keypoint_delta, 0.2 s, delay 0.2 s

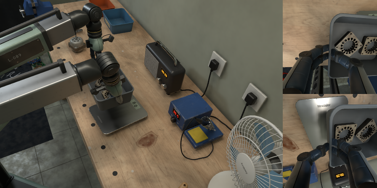R -47 699 657, 10 94 32, -49 -23 84, 0, tips 0 -7 144, 12 7 146, -12 6 146. L -144 699 850, 6 99 -10, 45 -12 -88, 0, tips 0 8 144, 12 -6 146, -12 -6 146. Camera 830, 5 71 70, 100 -7 0

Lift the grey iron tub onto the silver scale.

R547520426493499502491499500t500528482i500476486m500478487 L525518417504500501501500499t500472481i500524486m500523487
